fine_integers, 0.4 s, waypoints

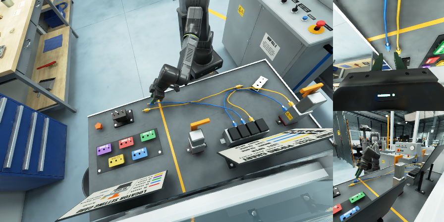R 379 -517 60, -19 -51 -84, 94 -35 0, 31. Base. Camera 875 -513 789, -47 4 -88, 40 90 -17
37862,-51690,5993,22550,15574,-6636,3100,0,0,0

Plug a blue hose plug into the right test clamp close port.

37572,-52557,1851,22553,15578,-6643,3100,6,-3,0
